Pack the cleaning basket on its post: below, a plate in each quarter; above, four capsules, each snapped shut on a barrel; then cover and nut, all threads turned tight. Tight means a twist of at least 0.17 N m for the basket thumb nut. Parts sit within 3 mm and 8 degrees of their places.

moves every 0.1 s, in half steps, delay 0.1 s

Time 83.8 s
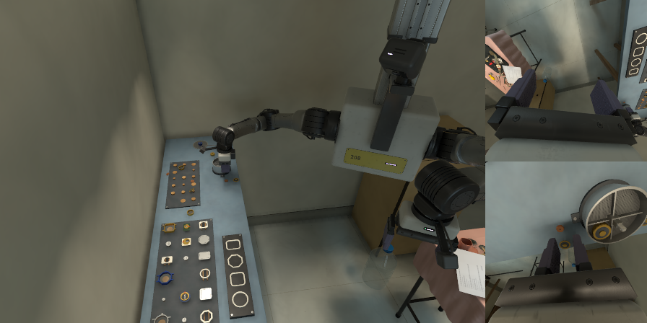C537 R473716518500600500488500599025e529682578 L586637348500600500407500536094e663603375

R503540488500470500500
R502530498
R500516502
R498506500
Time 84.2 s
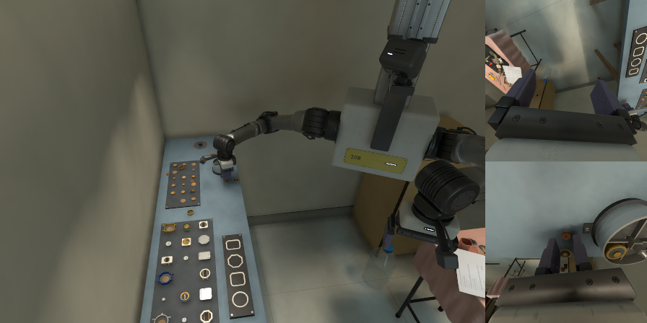C537 R474724516500600500470500595025e528685576 L586637348500600500407500536094e663603375

hold
R500500500
hold
hold
R500512500
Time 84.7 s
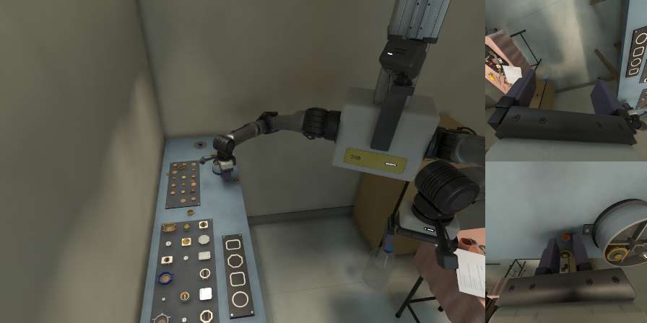C537 R474724516500600500470500595025e528685576 L586637348500600500407500536094e663603375

R500524500
R502526500
R502520500500500500488
R500512500
